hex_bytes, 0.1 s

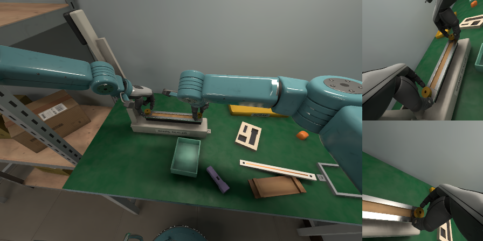R 73 402 389, 0 100 0, 57 0 82, 19, tips 15 23 125, 15 70 125, 7 44 74. L -141 401 412, 0 100 0, -57 0 -82, 19, tips 15 -23 124, 15 -71 126, 6 -43 74. Base. Camera 512, 0 75 66, 100 0 0

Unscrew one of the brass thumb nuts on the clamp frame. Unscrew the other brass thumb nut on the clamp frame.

8008008007FF8007E6E2E8008008008008008008008008008008008008007FF7E2DEE800800800800800800800800800800800800
